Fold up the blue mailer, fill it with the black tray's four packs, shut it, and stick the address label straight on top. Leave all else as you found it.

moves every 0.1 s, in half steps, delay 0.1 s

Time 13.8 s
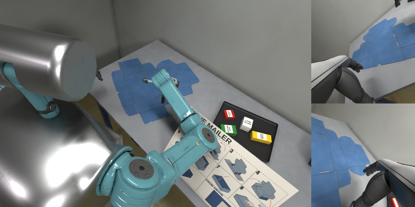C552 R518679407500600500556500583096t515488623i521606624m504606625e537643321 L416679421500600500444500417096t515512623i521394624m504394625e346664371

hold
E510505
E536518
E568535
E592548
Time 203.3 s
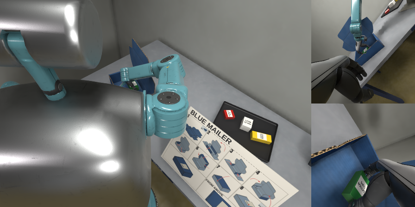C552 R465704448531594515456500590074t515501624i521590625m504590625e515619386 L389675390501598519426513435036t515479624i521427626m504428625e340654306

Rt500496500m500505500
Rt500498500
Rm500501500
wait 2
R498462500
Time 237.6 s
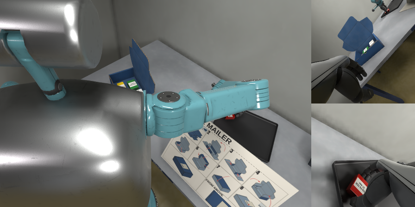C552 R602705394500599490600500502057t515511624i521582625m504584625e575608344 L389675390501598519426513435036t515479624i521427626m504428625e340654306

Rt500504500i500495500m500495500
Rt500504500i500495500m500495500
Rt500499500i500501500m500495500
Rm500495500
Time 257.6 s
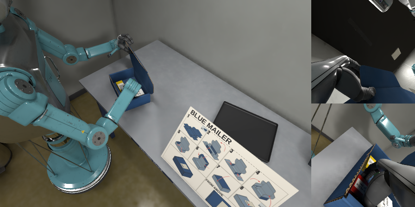C552 R460706421505600503456500590061t515508624i521584625m504585625e437666338 L466650465569504428506599511041t522478624i520422625m504422625e376667472

L496518494529502470500t494503500i501503500
L496524494530502473500t494507500i501501500m500499500
Rt500504500 L497534492533498476500t495511500i501498500m500496500
L497544490533494483500t495509501i501501500m500498500e495494519
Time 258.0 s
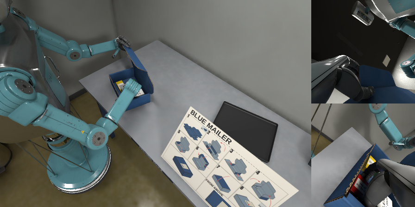C552 R460706421504600503456499590060t515509624i521584626m504584625e437666338 L464652464568503427528592529037t520476624i520422625m504424625e381663475

L501556492526486495500t494513501i502498500m500496500e475512510
Rt500504500i500502500 L502562494516482508500t494514500e463524496
L505548493509486510500t494514500
L505524498t494512499i502505500
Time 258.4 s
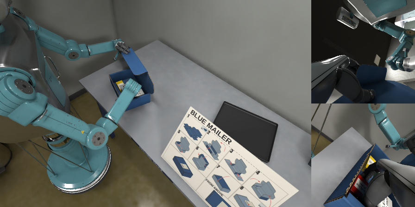C552 R460706421504600504456499590060t515509624i521584626m504584625e437666338 L464662463574510434529584546051t517483624i520414625m504419625e377664477

Ri500502500 Li502506500
Rt500501501i500505500m500503500 L503508503t496511499i501504500m501499500
R501512498t500497501i500509500m500506500 L500500506494502504500m501498500
R501502498t500496501i500510499 L498490512487504506500t496511499i500501500m501496500
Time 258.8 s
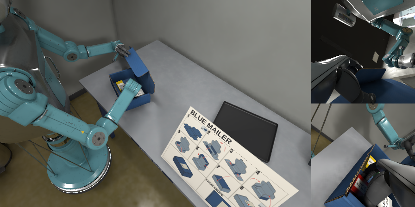C552 R460706421505600503456499590060t515509624i521584626m504584625e437666338 L464664462575512436527584548059t515490624i522415625m504417625e376665476

R501466498t500495500i500509499 L497484514483504506500t497508499m500496500
R501422498t500501500i500500499m500497500 L494482515480504507500t498507500i500499501m500496500
R501400496503498497500t500508499i500490500m500490500 L490480515479504511500t499504500i500499500
R503410493506494496500t500509500i500486501m500489500 L489478522478502513500t502496501
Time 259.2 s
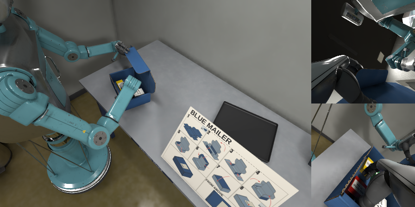C552 R460699421505600502456500590070t515507625i521594625m504589625e440665338 L463660465573507432525590536073t512502623i522413625m505413625e376665476

R511436483514488491500t500502500i500488501m500495500 L490478531478500519500t503493501i499503500m500502500
R516460474521482485500t500503500i500494500m500497500 L487476538475498525500t503487501i499507500m500504500
R519472469524478482500t500499500i500500499 L485478539480498524500t502482501i499511500m500506500
R517474468524478482500t501506499i500497499m500496499 L484482535486500518500t502475499i499516499m500510499
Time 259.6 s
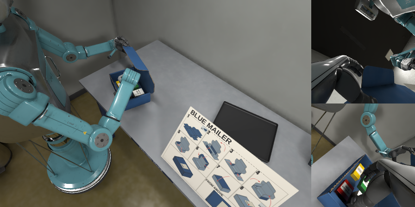C552 R462684418512598513449495586051t515513625i521580626m504580626e443662333 L461655471572506431512597520067t514496624i521414625m505414625e372667476

R519476469526478482500t500499500i500499500m500499500e487502456 L485490528505500504500t502477497i500515498m500511498
R521478468527478480500t500506499i500495500m500498499 L485498522523502490500t500504499i500499500m500501500
R521478469525478480500t500499500i500500501m500501500 L485502518533504481500t499510501m500499501
R522478472524478482500 L483506515534504479500t499511501
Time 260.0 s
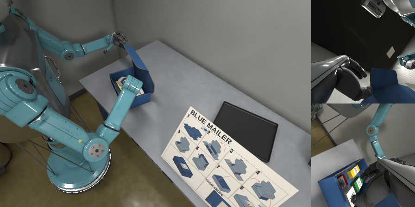C552 R467678412521592534434488574046t515516624i521578625m504577625e441662324 L457653477572511431508597523031t516473623i521430624m505424624e369666480

R525478475524478482500t500498500 L483504515533504481500
R528480479524478482500 L483504515535504481500
R531480482525478480500 L483504515535504482500
R534482485527480480500 L483506515535504481500
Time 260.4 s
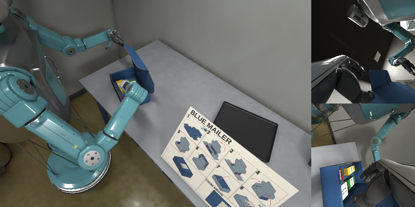C552 R472673407526580553421486560047t515516624i521578626m504578625e440660317 L454654480572517433522586546047t515484624i521422625m505421625e370662486

R535482488525480480500 L483504515535504482500e495480530
R535484492524478482500 L486504514533504481500e494482528
R538484496524478482500 L489506511533504481500
R541484494525478480500 L495508509534504483500
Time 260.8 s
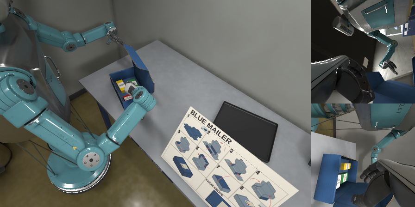C552 R479668405527565572411488544047t515516624i521578626m504578625e441660317 L450655483573524436535568565047t515484624i521422625m505421625e370658492

R541482494525478480500 L500508506534504483500
R540482496525478480500 L503508503535504481500
R540484496525480480500 L507510498533504481500
R537486497524482482500 L511512498533504481500
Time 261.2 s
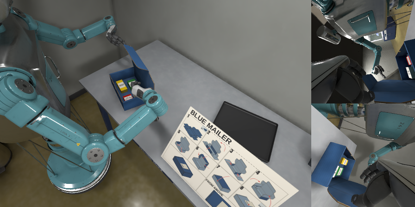C552 R487664405522546586404494527047t515516624i521578626m504578625e445658322 L450657485575529441544544578047t515484624i521422625m505421625e370656495

R524490499515488489500 L517512496535504482500
R509496499 L517512494535504481500
L517512494533504481500
L517512494531504482500
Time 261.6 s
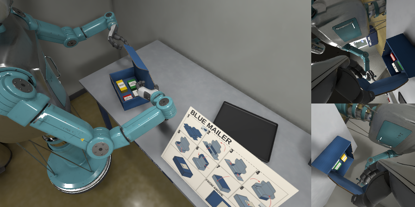C552 R492661405517534593402500518047t515516624i521578626m504578625e449655326 L453660484578533446551517584047t515484624i521422625m505421625e371654496

R500502500500500500500 L512506496521502491500
L504502500508500497500
hold
hold
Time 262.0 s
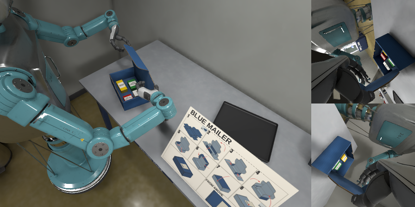C552 R492662404517534593402500518047t515516624i521578626m504578625e448655326 L456661483579534450554500584047t515484624i521422625m505421625e372653496

hold
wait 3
R501502498
hold
hold
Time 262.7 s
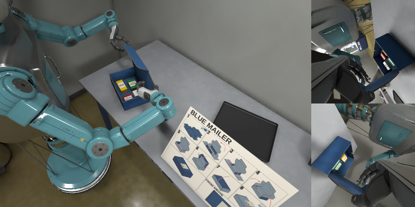C552 R492662404517534593402500518047t515516624i521578626m504578625e448655326 L456661484580534450553500585047t515484624i521422625m505421625e372654496

hold
R503510531500498500500 L524512483500502500500
R506522560500496500500 L548522471500504500500
R508526568500500500500 L554526467500502500500
R506522556498508499500 L543522472502494501500
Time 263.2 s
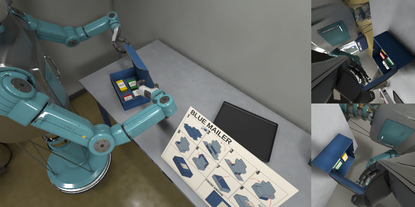C552 R493664410515534593401500516047t515516624i521578626m504578625e450655331 L460664481579534449555500584047t515484624i521422625m505421625e376653494

R499514536498522499500 L526514478502480501500
R493508517500534500500 L508508486500468500500
R489504502500540500500 L497504492500464500500
R489500496500540500500 L491502495500462500500
